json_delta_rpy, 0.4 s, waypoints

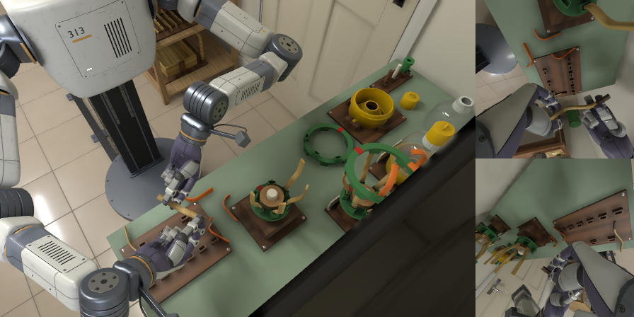R 595 -52 188, -35 93 4, -3 3 -100, 0, tips 15 40 124, 24 52 125, 6 53 124, -10 43 56, -22 42 51. L 511 -71 174, 37 -91 -19, 15 -15 98, 17, tips 15 -31 124, 24 -63 126, 6 -63 125, -10 -40 66, -21 -39 60. Base. Camera 836 -132 812, -43 32 -85, 60 80 0

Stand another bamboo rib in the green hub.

{"right": {"position": {"x": 0.2, "y": -0.1, "z": 0.0}, "thumb": {"thumb_x": 10.1, "thumb_y": 51.0, "thumb_z": -38.0}, "index": {"index_x": -9.4, "index_y": -30.7, "index_z": -19.9}, "middle": {"middle_x": -1.7, "middle_y": -25.8, "middle_z": -18.9}, "ring": {"ring_x": -0.1, "ring_y": 0.3, "ring_z": -0.3}, "little": {"little_x": 0.4, "little_y": 0.0, "little_z": 0.0}}, "left": {"position": {"x": 0.4, "y": -0.1, "z": -0.7}, "grip": 0.07, "thumb": {"thumb_x": 0.0, "thumb_y": -5.0, "thumb_z": 0.0}, "index": {"index_x": 0.0, "index_y": 6.0, "index_z": 0.0}, "middle": {"middle_x": 0.0, "middle_y": 5.0, "middle_z": 0.0}, "ring": {"ring_x": 0.1, "ring_y": 0.0, "ring_z": -0.7}, "little": {"little_x": -0.5, "little_y": 0.0, "little_z": -0.7}}, "base": {"forward": -0.1, "left": 0.0, "turn_left": 0.0}}
